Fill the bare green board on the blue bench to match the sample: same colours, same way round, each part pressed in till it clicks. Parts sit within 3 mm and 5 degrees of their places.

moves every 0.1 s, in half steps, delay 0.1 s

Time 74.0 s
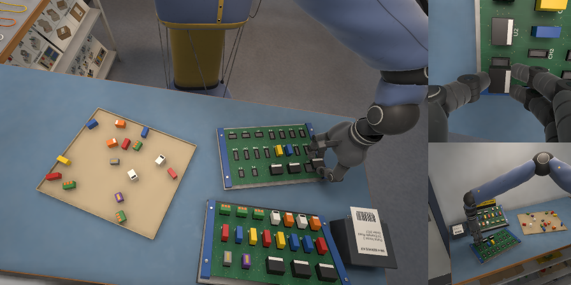C564 R588643306501600502491498600024t500477676i515523678m485523678e494518356

R494518503
R496524502502500500500e503532486
R500526502e500544480
R500524502e502538484
R500520504e505526491
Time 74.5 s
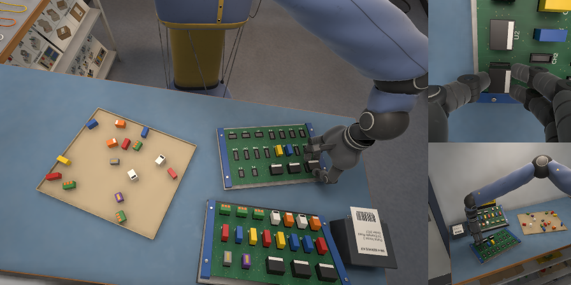C564 R587649306501600503491497600024t500477676i515523678m485523678e493524353

R500516502e508520495
R498524502e507522493
R500524502e507522493
R498518502
R498504502
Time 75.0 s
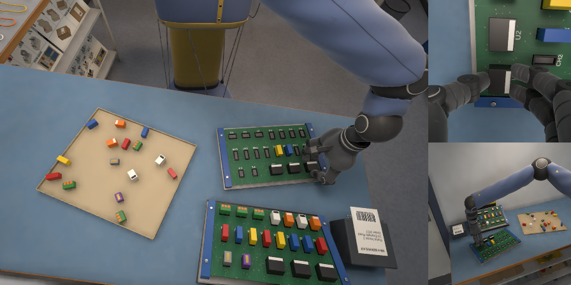C564 R588651306501600503491497600024t500477676i515523677m485523677e493526352

R498492502
R498490502
R498490502
hold
hold
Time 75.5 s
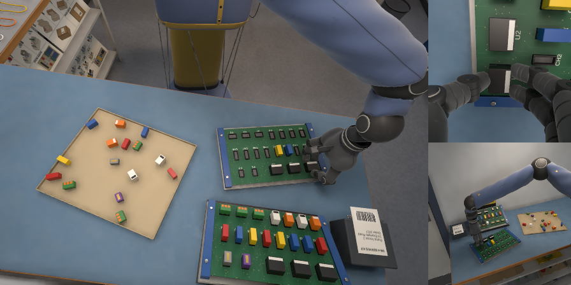C564 R587651307501600504491497600024t500476676i515523678m485523678e493526352

R498494502t500516494i500487496m500488496
R498496502t500510497i500492498m500493498
Rt500504499i500497499m500497499
Rt500499500i500501500m500501500
Rt500498500i500502500m500502500
Rt500498500i500503500m500503500
R500498502
Rm500501500
hold
Rt500499500i500501500
Rm500501500
Rt500499500
Rt500499500
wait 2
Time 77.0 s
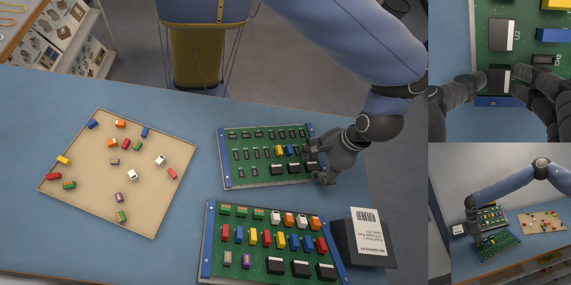C564 R587651307501600503491497600034t500471677i515527678m485528678e492525352

R500492502
R500482502
R500472502
R498464502t500501500
R488458501500498500500t500504499i500497499m500498499
R476454502500494502500t500501500i500499500m500498500
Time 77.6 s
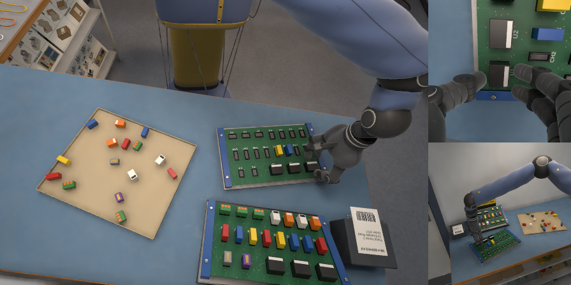C564 R587645307501600503491497600034t500471677i515527678m485528678e492522353

R456456503500490502500t500503500i500498500m500498500
R436462505500486500500t500499500i500500501
R414472503500480500500
R400478502500476500500e419460496
R396488503502476502500e417464499
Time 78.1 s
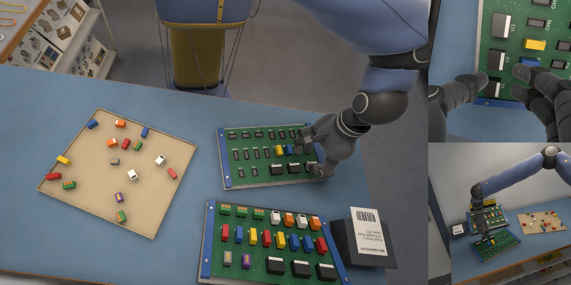C564 R573635307501600502480498598030t500473676i515526678m485525678e477512353

R396494503500476502500e419472498
R398498503500474502500e419478498
R398498505500474502500e420478502
R398498503500476502500e422478506
R398496503500476500500e422478508
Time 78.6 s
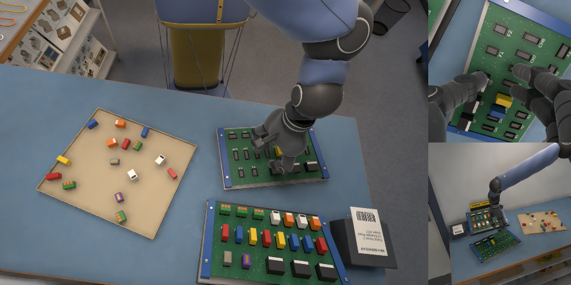C564 R540634308500600502454498589031t500472676i515526679m485525678e448500354

R398498505500476502500e414496501
R398498505500476502500e405512496
R398500503502476502500e408510502
R398496503500476500500e401516500
R398496505500476502500e402520502
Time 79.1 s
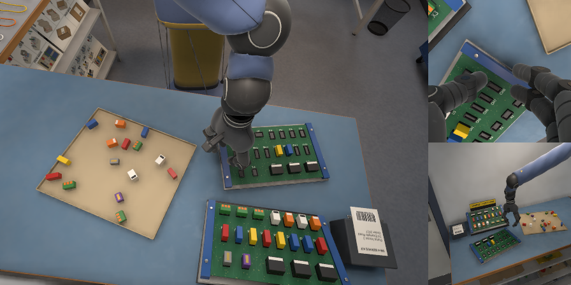C564 R514634308500600502436499577031t500472676i515526679m485525678e426500356

R398498505500476502500e402530504
R398498503500474502500e405526512
R398500503500474502500e405528514
R400502504500476502500e405532516
R398510505500476502500
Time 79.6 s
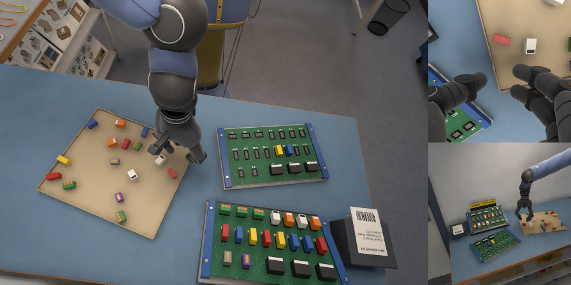C564 R482634309500600501418500557031t500472676i515526679m485525678e391507361

R398518505500476502500e410538522
R400522502498476500500e406550522
R398530503498476500500e414544527
R400532504500476502500
R412530503500480502500e436536525
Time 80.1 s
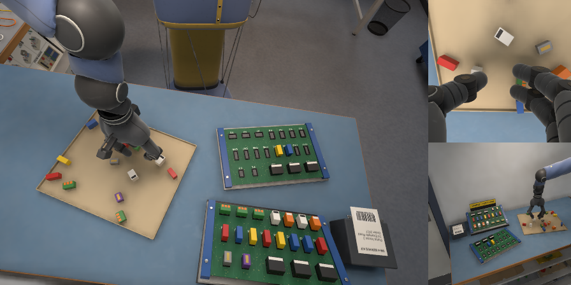C564 R455640309501600500408501538031t500472676i515526679m485525678e371516367

R430526503500484502500e439552516
R452520503500488502500e455544511
R472512501498492502500
R490504503
R500498504500500500500
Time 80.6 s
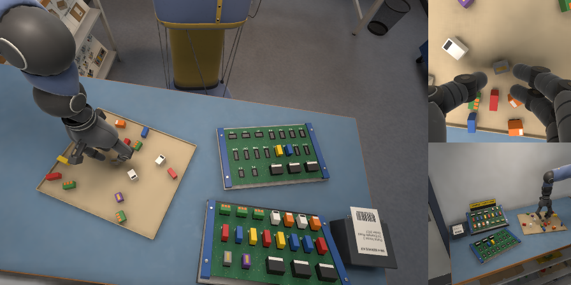C564 R437648310500600500403500524031t500472676i515526679m485525678e357525373

hold
hold
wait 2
R502496502
R504496502
hold
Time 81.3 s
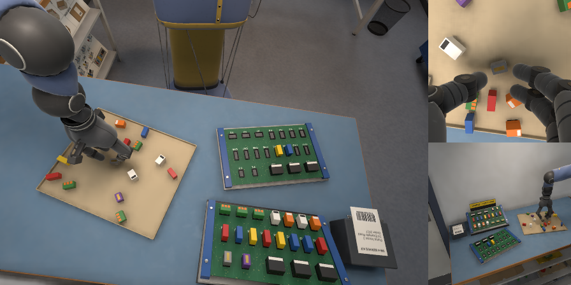C564 R437647310500600500403500524031t500472676i515526679m485525678e357525373

hold
hold
R500506502
R500516502
R500524502
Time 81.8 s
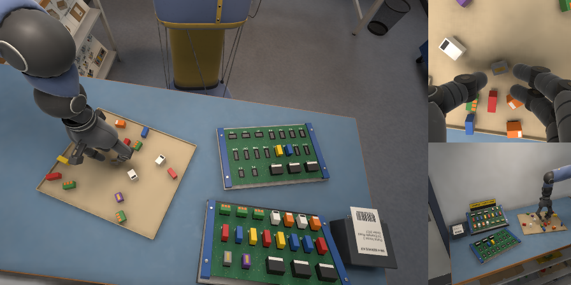C564 R438649310500600500403500524031t500472676i515526679m485525678e357525372

R502524502t500503500i500497499m500498500
R502518502i500496499
R502512502i500498499
Rt500503499i500496499m500497499
Rt500499500i500501500m500501500
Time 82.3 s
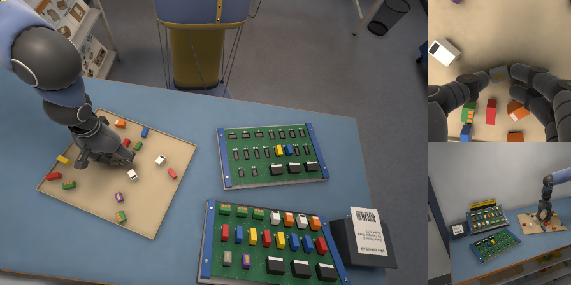C564 R438655310500600500403500524025t500475676i515523678m485524678e357529371

Rt500503499i500498500m500498500
R502498502t500502501i500498501
Rt500509501i500491501m500490501
Rt500506499i500495499m500495499
Rt500513495i500490496m500490497
Rt500517491i500485493m500489494
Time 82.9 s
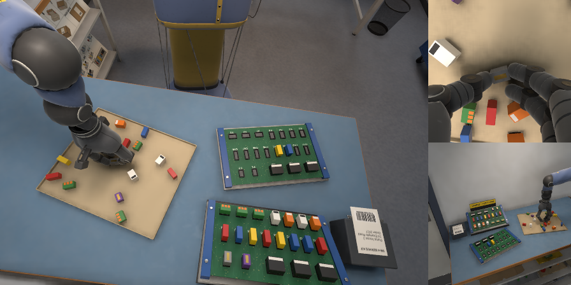C564 R438655310500600500403500524016t500480677i515520679m485517678e357529371

R500496502m500491496
R500492502t500516493i500480492m500492497
R502486502t500514495i500478492m500496499
R502474502
R502464504
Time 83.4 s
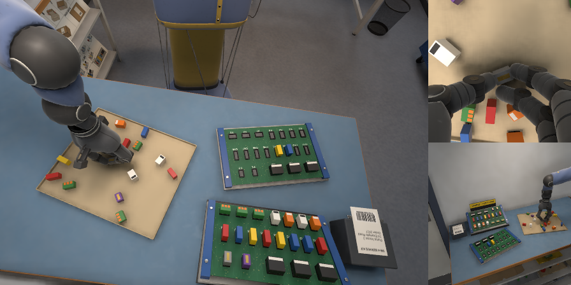C564 R438654310500600500403500524006t500485674i515522679m485505672e357528371

R502462504e503482508
R502468502
R502480502
hold
hold
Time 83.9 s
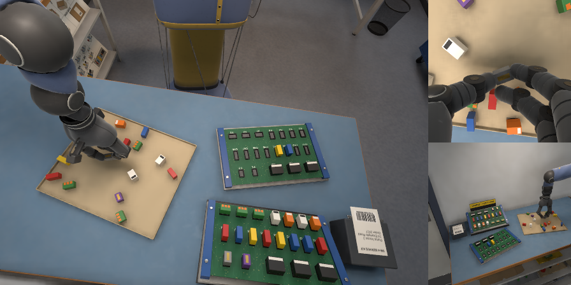C564 R438646310500600500403500524006t500485675i515522679m485504672e357524373

R510490501500504502500
R524480499500512502500
R546470497500520502500
R566464495498528502500t500513495i500477491
R582462493498538504500e563478465
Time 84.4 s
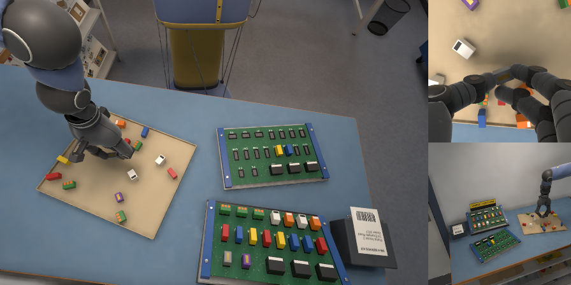C564 R443643309499600500406499533006t500485675i515522679m485504672e361522371

R594462492500544504500i500476491e574478460
R600468492502546502500e582488455
R600478492500546502500e580496457
R600488492500548504500e593484462
R600494492502548504500e601478467
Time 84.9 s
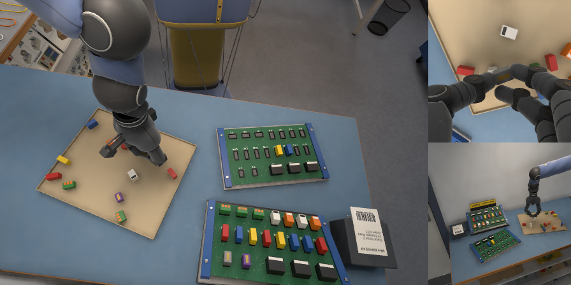C564 R470634306496600502430496572006t500484675i515522679m485504672e389515358

R598496492502546502500e591492468
R598498492500546502500
R598498492500546502500e590502473
R598498492502546502500e596494480
R600500492502546500500e590510477
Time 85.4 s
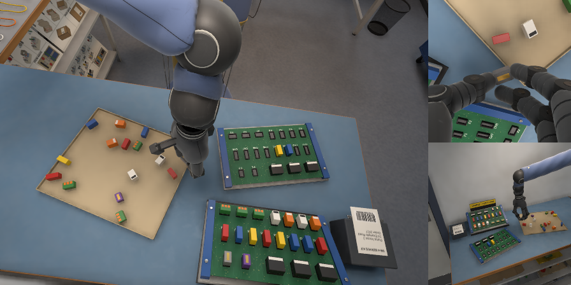C564 R495634303494600506465493593006t500484675i515522679m485504672e410514351

R600508492502548500500t500512495m500500501e581532471
R597518490502548500500e579542472
R595524490502546500500e584532479
R584526493500538500500e579520488
R570522497500532500500e561522490
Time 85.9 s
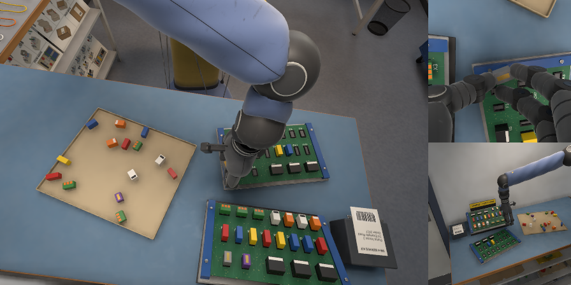C564 R522638300497599511510489599006t500484675i515522679m485504673e435519345

R548518499500522500500t500511496i500477491e537530488
R526512499500514500500e521526490
R512504501m500501500
Ri500478491
R502498502498500498500
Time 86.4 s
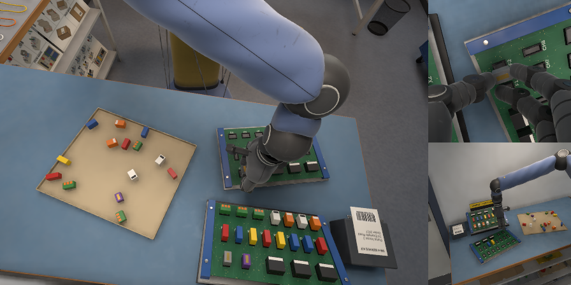C564 R534643298498599513529489595007t500483676i515521679m485504673e445523343

hold
Rt500511496i500479492
R502500504
R500508504500498500500
R499516506502496500500m500501501
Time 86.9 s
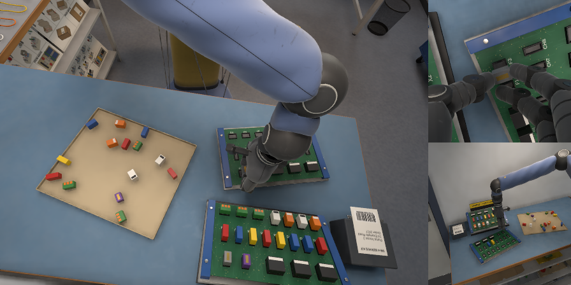C564 R534643298499599512529489595007t500483676i515521679m485505673e444524342

R500522504i500480492
R502524502500498500500
R502522502t500511496
R500520504
R500520504
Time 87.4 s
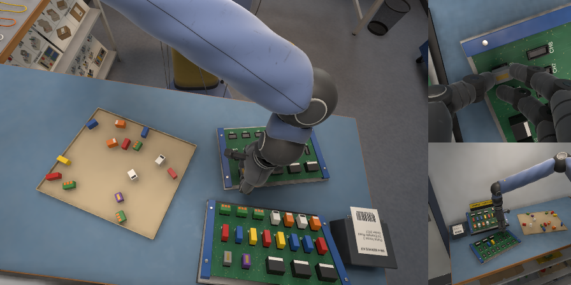C564 R534650299499599513527488596008t500483676i515521679m485506674e445528341

R500520502
R500520502t500510496i500482494
R500516504t500513494i500483495
R502502504t500514494i500481494m500499499
R502488504t500514494i500480494m500498499
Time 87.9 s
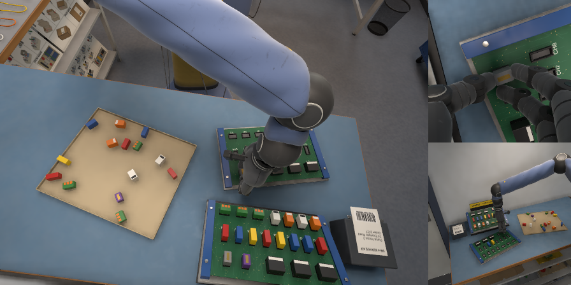C564 R533651299499599513527488596007t500485674i515523678m485506674e445529340

R501486506t500515494i500479493m500497499
Ri500478493
R502488504i500479493
Rt500515493i500480493m500501500
Rt500511495i500485495
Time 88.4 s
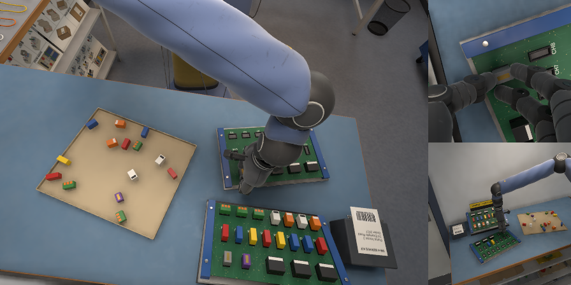C564 R534650299499599513527488596006t500484676i515522680m485503673e444528341

R502494502t500504498i500495498m500501500
R502496502t500499500i500501500
R503496506t500498500i500502500m500502500
R503496508t500497500i500503500m500503501
Rt500497499i500504499m500505500
Rt500496500i500502499m500512503
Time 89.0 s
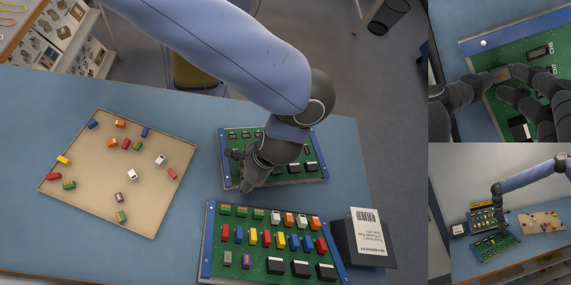C564 R534650299499599512527488596013t500480676i515525680m485506673e444528341

R500498504t500495500i500499499m500513503
Ri500498499m500512503
Rt500499500i500498499m500507502
Rm500504502
R502496502m500503501
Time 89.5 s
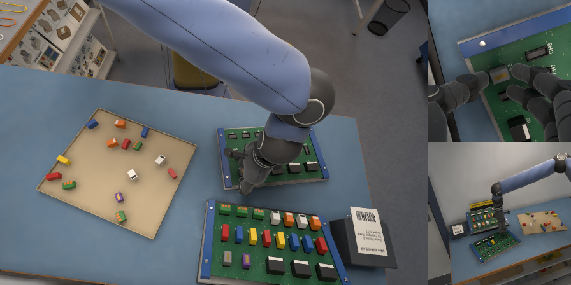C564 R534650300499599513527488596025t500475676i515524678m485521677e444528341

R502488502i500499500e508494503
R502478502
R502468504
R496462504500502500500t500493500i500506500m500507500
R486456505
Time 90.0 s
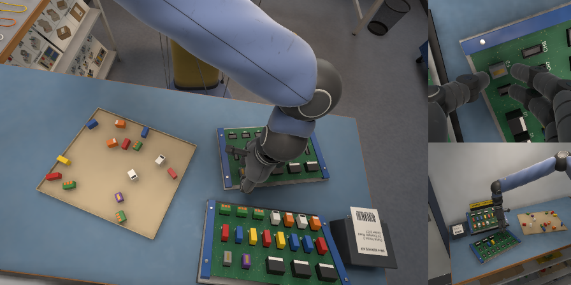C564 R534645300499599513527488596026t500475676i515523678m485523678e444525342

R469456511498506500500i500506500
R450460519498510500500
R430466525498514500500
R415476529498518500500e409486514
R405486532500518500500e401490516
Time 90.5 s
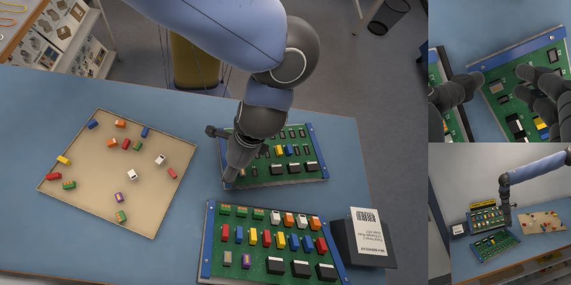C564 R517635305500600510538491592039t500469676i515530678m485530678e424518346

R403492532500518500500
R405498534498518502500
R405498532498520502500
R405496532498520502500e403506530
R403496532498518502500e405504536
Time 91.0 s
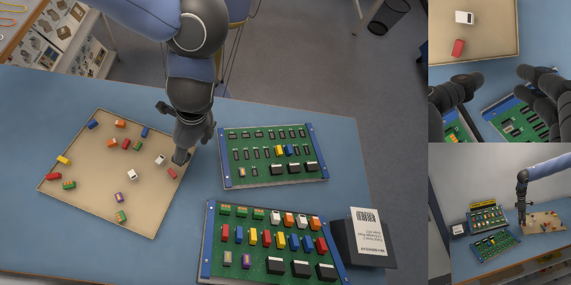C564 R490634314502600507554493584039t500469676i515530678m485530678e394518354

R403498534498518502500e405508538
R405498534498518502500e408510542
R405496532498520502500e408512546
R403498532500520502500e410516548
R403498532500518502500e413516551
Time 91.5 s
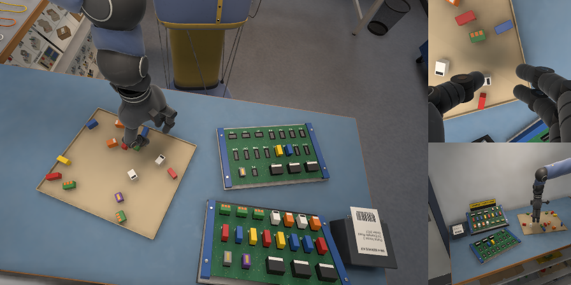C564 R465634322502600504567495574039t500469676i515530678m485530678e372519364

R405498532498518502500e415518555
R405502532498520502500e419522557
R405506532498520504500
R405516534498518504500
R405528534498518502500
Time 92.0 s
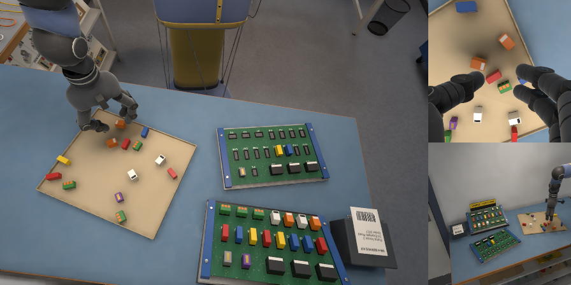C564 R435636331501600502581498559039t500469676i515530678m485530678e344527384

R411534529498518502500e430544560
R424536526498514504500e447538548
R444530520498510504500e462532536
R465522514498508502500
R483512508
